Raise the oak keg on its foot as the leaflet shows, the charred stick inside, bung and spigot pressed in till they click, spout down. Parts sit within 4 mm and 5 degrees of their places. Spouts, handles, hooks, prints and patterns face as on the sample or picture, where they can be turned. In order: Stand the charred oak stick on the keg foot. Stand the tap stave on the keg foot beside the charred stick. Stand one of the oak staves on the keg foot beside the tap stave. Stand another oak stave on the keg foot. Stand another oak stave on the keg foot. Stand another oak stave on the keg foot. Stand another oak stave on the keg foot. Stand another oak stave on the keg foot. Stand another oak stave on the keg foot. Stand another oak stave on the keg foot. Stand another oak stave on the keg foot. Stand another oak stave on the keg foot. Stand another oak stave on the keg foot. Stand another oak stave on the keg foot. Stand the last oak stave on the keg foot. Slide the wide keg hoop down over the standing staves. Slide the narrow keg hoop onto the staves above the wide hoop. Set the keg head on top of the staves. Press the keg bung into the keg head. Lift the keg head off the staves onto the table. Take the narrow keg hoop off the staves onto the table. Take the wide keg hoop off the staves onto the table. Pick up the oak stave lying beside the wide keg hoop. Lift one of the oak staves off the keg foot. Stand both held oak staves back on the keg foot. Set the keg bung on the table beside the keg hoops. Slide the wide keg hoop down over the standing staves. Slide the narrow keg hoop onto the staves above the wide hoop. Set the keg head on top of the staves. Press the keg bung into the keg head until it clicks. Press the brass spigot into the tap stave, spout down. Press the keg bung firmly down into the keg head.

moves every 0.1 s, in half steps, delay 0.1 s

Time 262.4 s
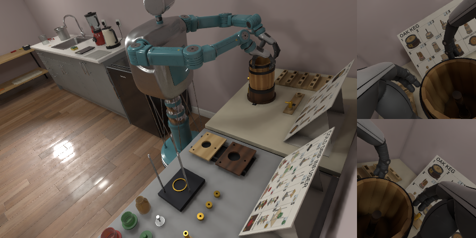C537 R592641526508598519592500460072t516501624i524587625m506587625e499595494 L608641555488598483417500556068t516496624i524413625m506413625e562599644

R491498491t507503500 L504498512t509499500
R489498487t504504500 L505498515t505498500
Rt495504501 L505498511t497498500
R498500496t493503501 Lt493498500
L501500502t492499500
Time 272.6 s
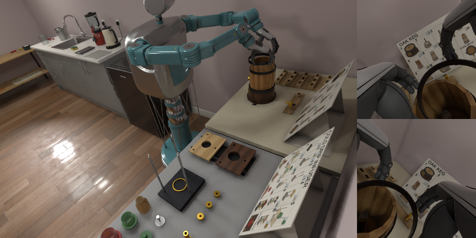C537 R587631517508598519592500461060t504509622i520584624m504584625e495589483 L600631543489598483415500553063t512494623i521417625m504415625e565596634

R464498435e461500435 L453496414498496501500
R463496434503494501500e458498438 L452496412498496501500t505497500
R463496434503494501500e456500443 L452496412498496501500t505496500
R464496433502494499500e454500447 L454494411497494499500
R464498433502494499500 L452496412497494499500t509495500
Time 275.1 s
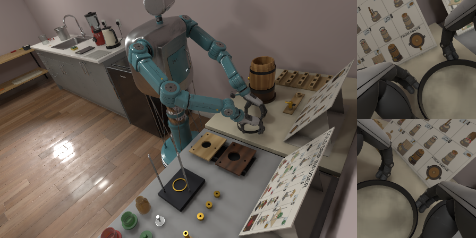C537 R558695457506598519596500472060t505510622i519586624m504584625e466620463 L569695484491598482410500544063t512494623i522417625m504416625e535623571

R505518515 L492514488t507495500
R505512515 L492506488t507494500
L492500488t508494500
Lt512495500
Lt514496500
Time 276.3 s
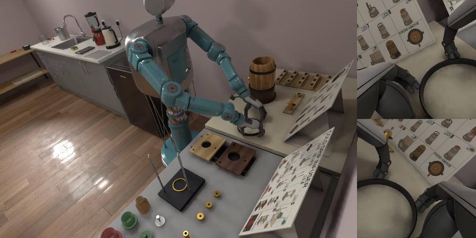C537 R557698455506598520596500472059t510510622i521583624m504584625e466622464 L569697486491598481410500544058t517491623i522419625m504416625e536624573

R496496487 L505496515t500498500
Ri500499500
L501500502t500499500
R499502498 Lt501500500
hold
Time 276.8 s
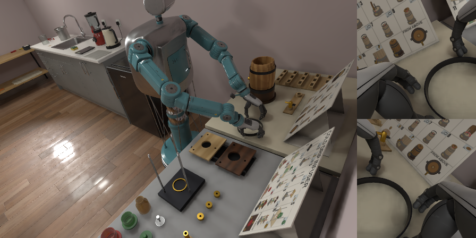C537 R557697454506598520596500472057t512510622i521581624m504584625e466622464 L570697488491598481410500544057t517489623i522419625m504416625e539624576

hold
hold
R500498496 L502502504
R500496491500498500500 L502500508
R499488489 L505492511
R500476491 L506478508
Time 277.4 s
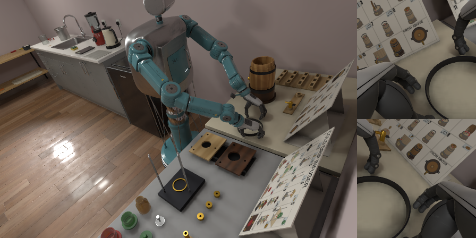C537 R556697452506598520596500473057t512510622i521581624m504584625e466622464 L570696489491598481410500544057t518489623i522419625m504416625e540624578

R499452494 L507452510
R501430502 L508428516
R506410513 L512410525
R509400522501502502500 L516402532501502502500e554456547
R511394526 L521396539e553448549
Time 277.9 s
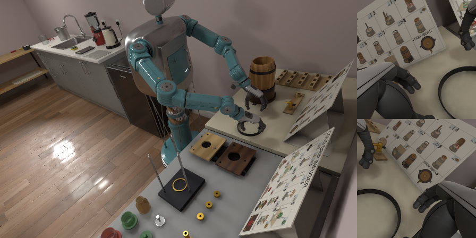C537 R557680453506598520596500473057t512510622i521581624m504584625e461613456 L573680494491598481410500544057t518489623i522419625m504416625e552618588

R513392527500502500500 L520392541502502499500
R514392529500502500500e504446485 L520392541500502500500
R514392529 L522392540501502502500
R513394531501502502500 L523394538501504502500
R515396535 L521396539
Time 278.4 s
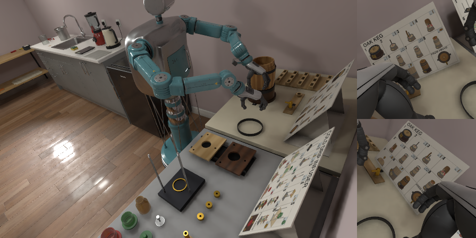C537 R561651460506598520596500471057t512510622i521581624m504584625e462599452 L579651505491598481411500545057t518489623i522419625m504416625e562605600

R519404542500502500500 L523406542e521450539
R523418551500502500500 L527418549500502500500e520454544
R528438562500504500500 L533438557500504500500
R533456571500504500500e544470525 L538456568500504500500
R536474582500504500500 L545474578501506502500
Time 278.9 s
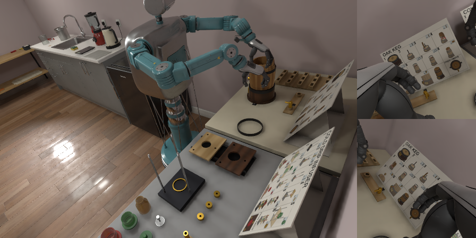C537 R567630474507598520595500468057t512510622i521581624m504584625e471590456 L586630518490598481412500548057t518489623i522419625m504416625e566595613

R540488590500504500500 L549488585503506501500
R543498595500506500500 L550498591500506500500
R543500595500506500500 L551502593500504500500
R542500598500506500500 L552500592500504500500e490492579
R541500596 L552502591500506500500
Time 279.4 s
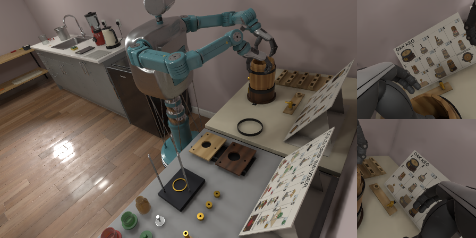C537 R579627501507598520593501463057t512510622i521581624m504584625e486588470 L600627543489598482415500552057t518489623i522419625m504416625e565594635

R540506590499504498500e549492567 L549506585
R535514579499506498500 L542514575500504500500
R527528558 L530526556
R516544537 L520542537500502500500
R509558518 L510558515
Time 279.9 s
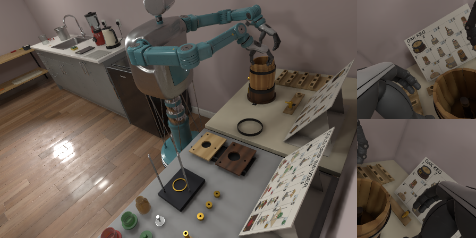C537 R587631518508598519592500460057t512510622i521581624m504584625e495590484 L610631560489598482417501555057t518489623i522419625m504416625e562595647

R503566505 L503566505
R500562500 L500562500
R499552498 L499552498
R500536500 L499536498
R500522500 L500522500
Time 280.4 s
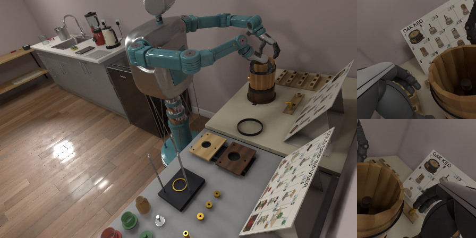C537 R587647519508598519592500460057t512510622i521581624m504584625e495598486 L610646561488598482417500556057t518489623i522419625m504416625e561601648

R500510500e501498502 L500510500
hold
hold
hold
R506500508501502502500 L497502490503500501500
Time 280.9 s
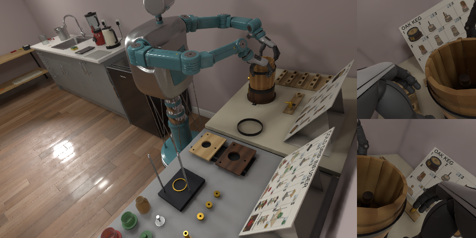C537 R587648519508598519592500460057t512510622i521581624m504584625e495598486 L610648561489598482417500556057t518489623i522419625m504416625e560601648

R512502514 L494502483
R513502518 L491500478
R513500518 L489500478
R512498519 L489500483
R508500516 L491500487
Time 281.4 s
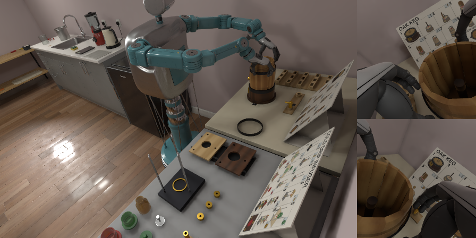C537 R590649523508598519591501459057t512510622i521581624m504584625e498597492 L609649557488598483417499555057t518489623i522419625m504416625e562602644

R505500515 L491500487t499500500
R504500513 L491500487t499499500
R504498513502498499500 L491500487t500498500
R504498513502496499500 L490498489498500501500t502498500
R504496513502494499500 Lt504498500
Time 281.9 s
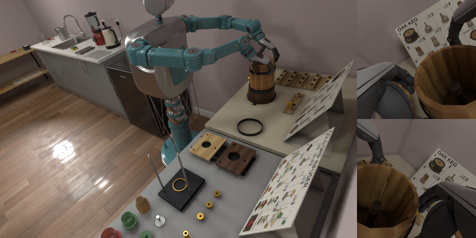C537 R591649525508598519591501459059t509510622i520583624m504584625e499597495 L608648555489598484416499555059t512491623i521417625m504416625e562602643

R504494513 L491496491498498501500t507498500
R504492512 L491494491
R501490511t504501500 L493492490
R499488512502500499500 L495490489498504501500
R499488512502502499500 L496490488498506501500
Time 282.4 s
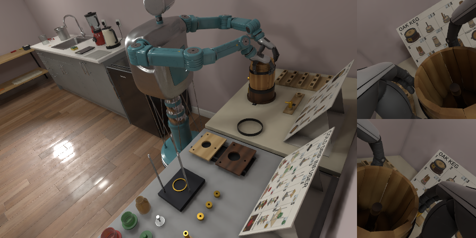C537 R592648525507598519592501460059t508509622i520583624m504584625e499597495 L607647556489598484415499553060t512491623i521417625m504416625e562602643

hold
L495496489
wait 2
R502492513 L493492490
R502488513 L493488490
R500484513 L495486489
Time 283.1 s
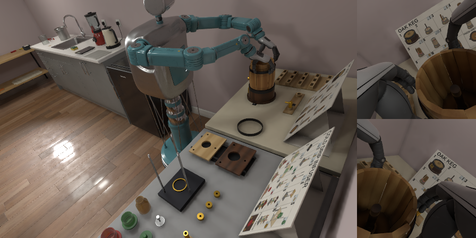C537 R592646525508598519591501458059t507509622i520583624m504584625e499596495 L607646555488598484416499555060t513491623i521417625m504416625e562601643

R500482513 L495484489
R502482513 L495484489
R503482514 L493484490t505497500e504488498
L493488490498502501500t507497500
Lt508497500
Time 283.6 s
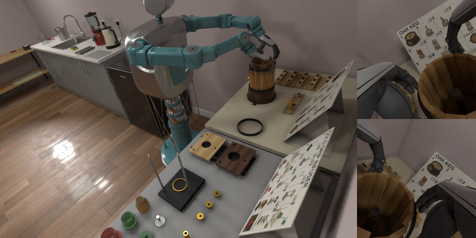C537 R592643525508598519591501458060t507509622i519583624m504584625e499595494 L607643555488598484416499555060t512492623i521417625m504416625e562599643

Lt510498500
Lt511498500
R502496513 Lt512498500
R502490513 L495492489
R500484513 L495484489
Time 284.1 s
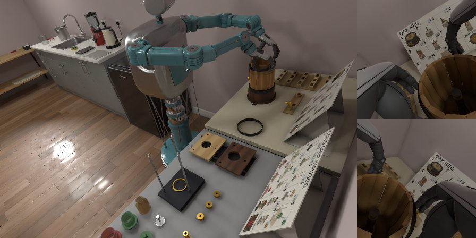C537 R592642525508598519591501458059t506510622i520584624m504584625e499594494 L607642555488598484417499555061t515492623i521417625m504416625e563599643

R500476513 L494476487
R500468513 L494470487
R503464514 L495464489
R501464515e504476504 L493464490
R501466515 L493466490
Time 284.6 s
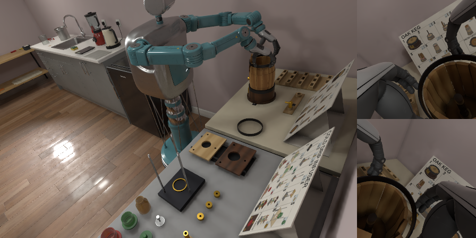C537 R592635525508598519591501458059t506510622i519584624m504584625e499591494 L607635555488598484417499556061t515493623i521418625m504416625e563597643

R501470515 L494470487
R501476515 L494476487
R501482515 L495482489
hold
R501494515
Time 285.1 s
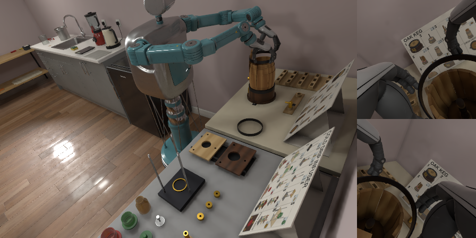C537 R592630525508598519591501458059t506510622i519584624m504584625e499588494 L607630555488598484417499556061t515493623i521418625m504416625e563595643

hold
hold
R499498516 L490496489
R497498517 L488496488
R491498518 L484496490
R487498520 L480498492
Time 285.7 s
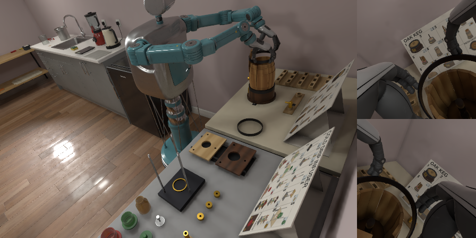C537 R591630525508598519591501458059t505510622i519584624m504584625e499588493 L606630555488598484417499556062t515493623i521418625m504416625e563595643

R481498521 L474498493
R475498521 L468496494
R465496524 L457494499
R455496527 L446494500
R444496523502498499500 L440494496498502501500
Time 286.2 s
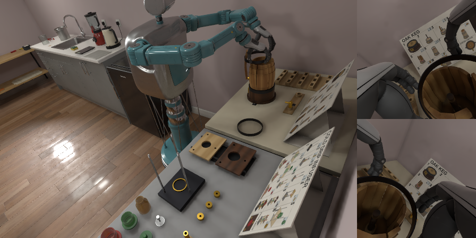C537 R583630527508598518591500458059t505510622i519584624m504584625e496588486 L598630557489598484417499555062t515493623i521418625m504416625e562595648

R439496517502500499500e481494462 L437496489498504501500
R435496508502502499500 L432496480498506501500
R433496500503504501500 L431496469498508501500
R429496488503506501500 L430498459498510501500
R426498481503508501500 L429498451497510504500e513500467
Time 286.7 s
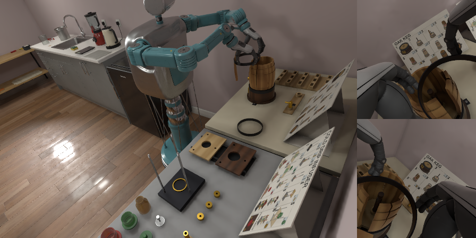C537 R566629525509598518589500454059t505510622i519584624m504584625e489588474 L583629554488598485420500560062t515494623i521418625m504416625e561595648

R425498479502510499500 L429498446497512504500e514498457
R426498476502510499500 L428496444498512501500
R428498476503510501500 L426498445498512501500t503495500
R428500476503508501500e459496462 L429500446499512503500
R430506476500508500500e461496466 L431504447497512504500
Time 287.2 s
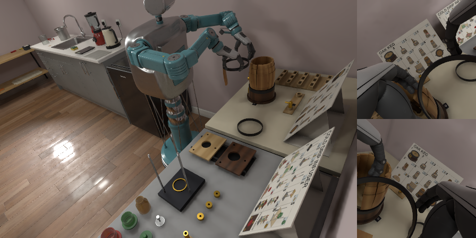C537 R546629516511598517583500445060t505510622i519584624m504584625e477589461 L566630542486598486426499568062t512493623i520417625m504416625e565596637

R435512477500508500500 L433512451496512502500t507496500
R442524477503508501500 L437524453498510501500t510497500
R447532479503508501500 L442532455498510501500t513498500
R453542481502506499500 L447542457498510501500
R458548483502504499500 L451548460499510503500
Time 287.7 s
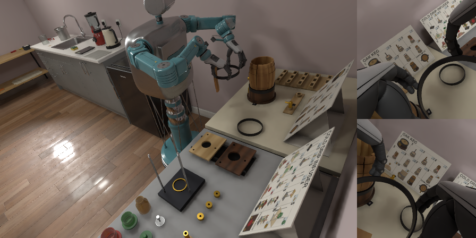C537 R531637508512598516578500438060t505510622i519584624m504584625e466593453 L553637532485598487432499574062t512494623i520417625m504416625e565601626

R462548486502504499500 L455548462497508504500
R467544487500504500500e470520488 L458544465496506502500e494524465
R473536491e475514490 L463536469498506501500
R479528495502502499500e479514493 L470528475
R487518500e487510497 L477518480
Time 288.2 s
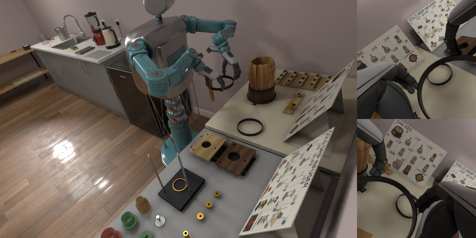C537 R522648502513598515575500434060t505510622i519584624m504584625e457598450 L545648526485598489436499577063t513494623i521417625m504416625e564607619

R495510503 L481510485496502502500
R499504507
hold
hold
R506504508 L491502491
R506510508 L493510490
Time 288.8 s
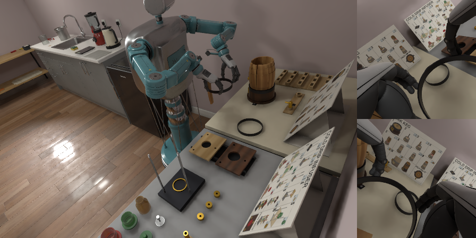C537 R520649502513598515575501434060t505510622i519584624m504584625e455599449 L544650525484598488437499577063t513494623i521417625m504416625e564609618

R508520507 L495520489
R508532507 L495532489
R510546506 L495546489
R510554506 L496554488
R510560506e503528510 L495560489
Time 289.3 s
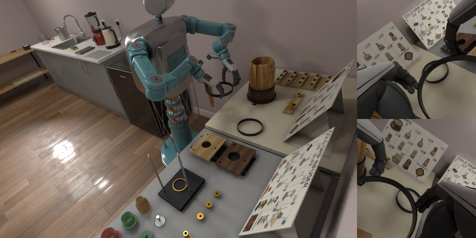C537 R521658501513598515575501434060t505510622i519584624m504584625e454605450 L545658524484598488437499577063t513494623i521417625m504416625e562614618

R508564507e503528510 L495564489
R506564508e501532511 L493564490
R504566509e502536513 L491566491
R504566509e503534514 L491564491t504496500
R506564508e503532514 L491564491
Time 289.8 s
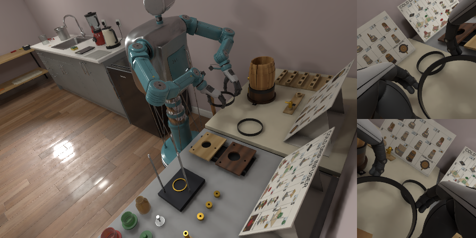C537 R522676500512598515575501434060t505510622i519584624m504584625e453613453 L545676524484598488437499577063t513494623i521417625m504416625e558622619

R506558508e504530516 L491560491t505497500
R506554508e503528514 L491554491t508497500
R506544508 L491544491t510497500
R506534508 L491536491t511498500
R506526508 L493528490
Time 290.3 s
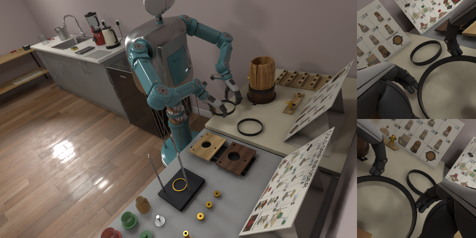C537 R522690500513598515575500434060t506510622i519584624m504584625e453619456 L546690523484598488436499577063t512494623i521417625m504416625e554628618

R507522510 L493522490
R507518510 L493518490
R506516508 L493516490
R506512508 L491510491
R507506510 L491506491
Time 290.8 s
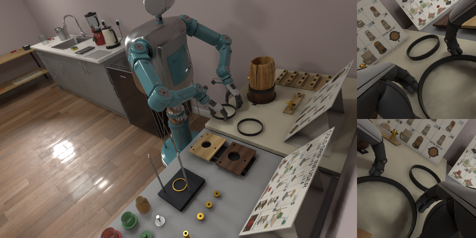C537 R523696499513598515575501434060t506510622i519584624m504584625e453622457 L546696523484598488437499577063t513494623i521417625m504416625e553630617

hold
L491498491
hold
hold
R501496506 L496496496
R496498502 L499496498
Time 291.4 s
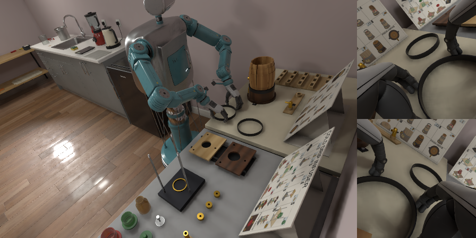C537 R523697499513598515575500434060t506510622i520584624m504584625e453622457 L546697523484598488437499578063t514494623i521417625m504416625e552630617

R493498499 L504496503t503497500e506492504
R491498495 L507498505t501496500
R488496490e491490491 L512496510t499497500
R485494487e488486488 L513494513t498498500
R484490486 L514492515t499499500
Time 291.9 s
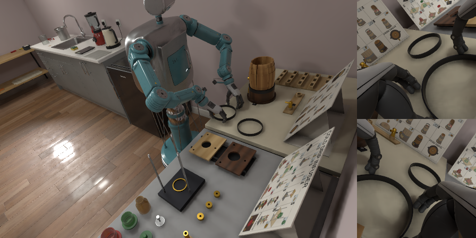C537 R520696497513598516576501435058t512510622i521581624m504584625e450620455 L549696525484598487437500578059t516491624i522419625m504416625e554628620

L509494509t501500500
R498498496
hold
hold
R498498496 L504496500
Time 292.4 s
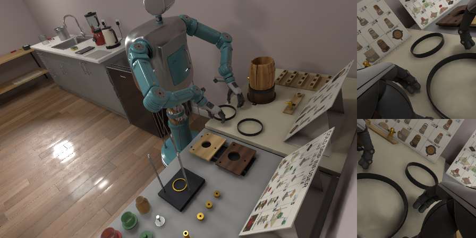C537 R519695496513598516576501435058t512510622i521581624m504584625e449620454 L550696526484598487437500578059t516491624i522419625m504416625e554628621

R496496493 L507494501
hold
R499498498
R500500500
R500500500499500498500
hold
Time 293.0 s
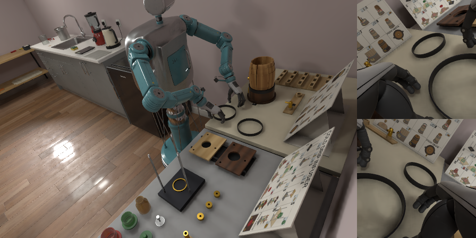C537 R518695495513598516576500435058t512510622i521581624m504584625e448619454 L551695526484598487437500578059t516491624i522419625m504416625e555627621

hold
R499496494499496503500t503503502i503497501m502497500 L500490500t499495501i502503500m502503500
R498490487497492504500t503509502i503492501m502491500 L500478500t499489501i502508500m502509500
R498480479496488502500t503512502i502489501m502489500 L496462500t499486501i501512500m502512500
R497474470495484503500t501511500i500489500m501488500 L490452498501496497500t499489500i500512500m501512500
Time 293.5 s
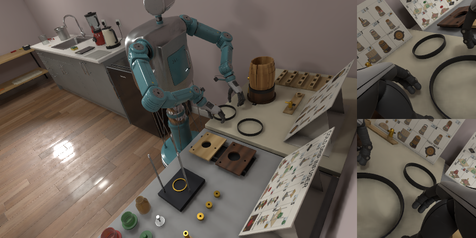C537 R518693493512598515578500438048t514515624i524577625m506579625e446616452 L551692526484598487437500577047t516485624i524424625m506421625e556625622

R497470466494478505500t501509500i500495500m500494500 L478454495503492496500t500490500i500505500m500510500
R495466462492476506500t500503500i500496500m500495500 L462466492505488497500t500497500i500504500m500505500
R493464459492474506500t500502500m500496500 L450480489507484496500t500497500m500504500
R495462458491474504500t500503499m500498499e477446480 L441490489510480493500t500496499i500503500m500503499e486518449
R495462458491474504500t502520494i499490497m499490497 L437494489510480493500t501484495i499509498m500509497
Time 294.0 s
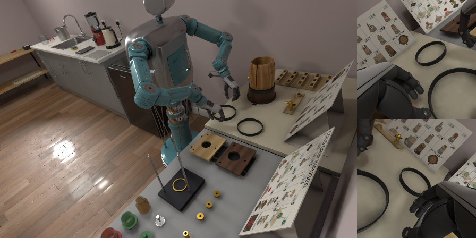C537 R516685483505599510589500455029t515525624i524568625m507568625e440604446 L542683525488599490429499570026t515474625i524433625m506433625e554627615

R494464461491476504500t500503500i500498500m500498500 L436494487511480495500t500496499i500502499m500502499
R494468465491478504500t501514496i499492498m500493498 L436494487511478495500t500503501i500498500m500498501
R496472469492480502500t499490503i500505502m500504502 L438492488511478495500
R498478474494484501500t499492502 L444494490511482495500i500497501
R496482479496486502500i501506501m500505502 L451496491509484496500
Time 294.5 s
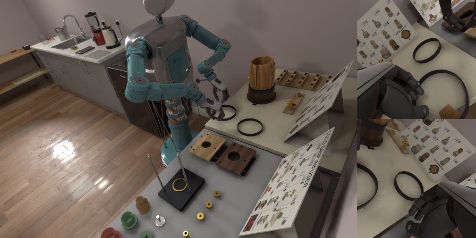C537 R515676474501600503597500475015t516534623i523563625m506564624e434595444 L525681522494600497417497555023t515472624i524434625m506434625e545634598

R497486486496490502500 L465498493508488498500
R499490489496494502500 L478498495506494499500
hold
hold
R500500500
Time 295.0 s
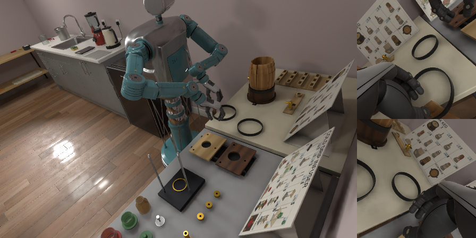C537 R515673471500600500598500481026t515526624i524567625m506567625e433592443 L519680521496600502413496549024t515473624i524434625m506434625e541635592

L500500500
L500502500
L500506500
L500510500
L500520500e502500504
L501528502500502500500
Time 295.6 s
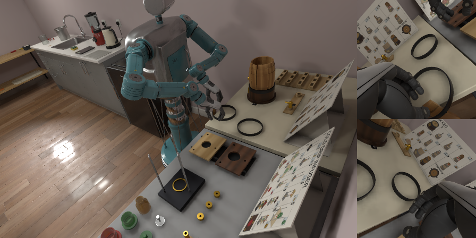C537 R515673470500600500598500481026t515526624i524567625m506567625e433592443 L519683521496600502413496549024t515473624i524434625m506434625e541636593

L501532502
L501530502500504500500
L500524500
L500514500
L500506500
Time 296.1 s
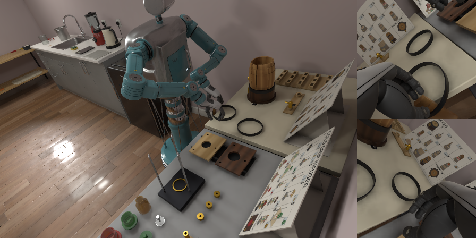C537 R515673471500600500598500481026t515526624i524567625m506567625e433592443 L519689521496600502414496551024t515473624i524434625m506434625e540637594

hold
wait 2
Lt500495500i500505500m500505500
hold
Lt500495500i500505500m500505500
Lt500495500i500505500m500505500
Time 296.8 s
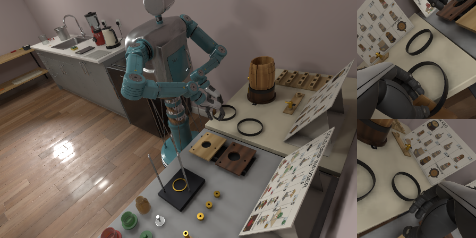C537 R515673471500600500598500481026t515526624i524567625m506567625e433592443 L519690521496600502414496551016t515469624i524438625m506438625e540637594

Lt500496500i500505500m500505500
Lt500496500i500505500m500505500
Lt500495500i500505500m500505500
Lt499500500i500505500m500501500
Lt501489496i499505498m500506497
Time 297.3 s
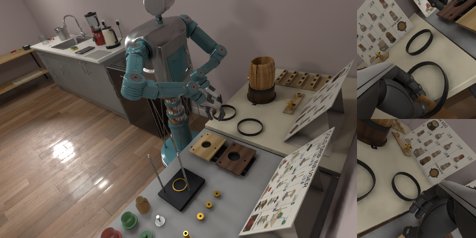C537 R515673471500600500598500481026t515526624i524567625m506567625e433592443 L519690521496600502414496551007t515465625i524443626m506443626e540637594

Lt504467484i496515493m499516491
Lt508451467i494524486m498524484
Lt509449462i494527484m496526482
Lt509449462i495528484m495527482
Lt509450463i494527484
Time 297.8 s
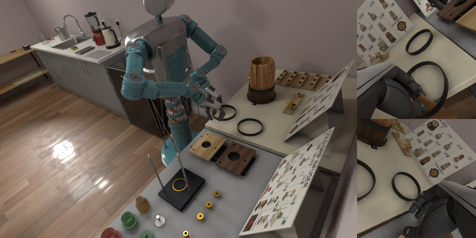C537 R515673471500600500598500481026t515526624i524567625m506567625e433592443 L519690521496600502414496551003t515462624i524445625m507444625e540637594

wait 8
L500502500
hold
L500502500
hold
hold
L500504500
hold
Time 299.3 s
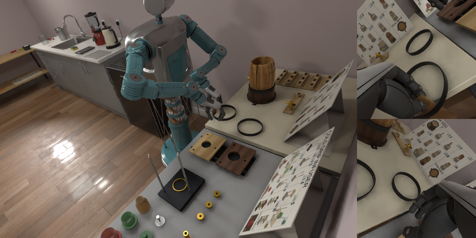C537 R515673471500600500598500481026t515526624i524567625m506567625e433592443 L519690521497600502414496551003t515462624i523445625m507444625e540637594

L500506500
hold
hold
hold
L500500500498504501500
L500500500498506501500
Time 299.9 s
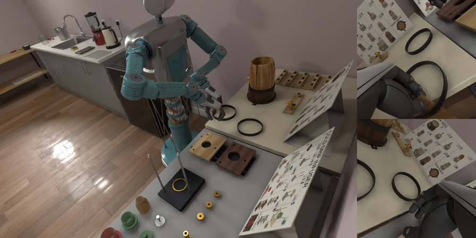C537 R515673471500600500598500481026t515526624i524567625m506567625e433592443 L519691521496600502414496551003t515462624i523445625m507444625e540638595

L500500500500506500500
L500500500500508500500
L500500500498510501500
L501500502498510501500
L501498502498510501500
